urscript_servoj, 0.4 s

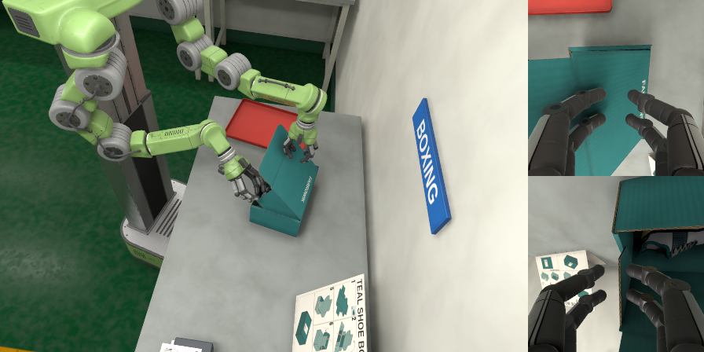R joints -27 -43 59 87 -14 -77 -31, 512 -126 983, 75 -21 -63, 16 98 -13, 26, tips 19 -21 147, 18 21 147, -18 21 147, -18 -21 147. L joints -16 20 61 27 52 -138 -112, 594 55 1041, 0 0 -100, 100 0 0, 26, tips 18 22 146, 18 -21 147, -18 -21 147, -18 21 147. Torso joints 797. Base. Camera 729 -773 2014, -17 57 -80, 92 38 7
servoj([-0.4780, -0.7489, 1.0274, 1.5174, -0.2474, -1.3482, -0.5408]) # right
rq_move(201) # right
set_thumb([0.019, -0.021, 0.147]) # right
set_index([0.018, 0.021, 0.147]) # right
set_middle([-0.018, 0.021, 0.147]) # right
set_ring([-0.018, -0.021, 0.147]) # right
servoj([-0.2715, 0.3505, 1.0615, 0.4707, 0.9143, -2.4071, -1.9507]) # left
rq_move(202) # left
set_thumb([0.018, 0.022, 0.146]) # left
set_index([0.018, -0.021, 0.147]) # left
set_middle([-0.018, -0.021, 0.147]) # left
set_ring([-0.018, 0.021, 0.147]) # left
set_torso([0.797])
set_base([0.000, 0.000, 0.0000])

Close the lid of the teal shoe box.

servoj([-0.2844, -0.7515, 1.1351, 1.4876, -0.0062, -1.5211, -0.7496]) # right
servoj([-0.2708, 0.3500, 1.0579, 0.4740, 0.9112, -2.4038, -1.9553]) # left
rq_move(201) # left
set_middle([-0.018, -0.023, 0.147]) # left
set_base([0.000, 0.000, 0.0002])
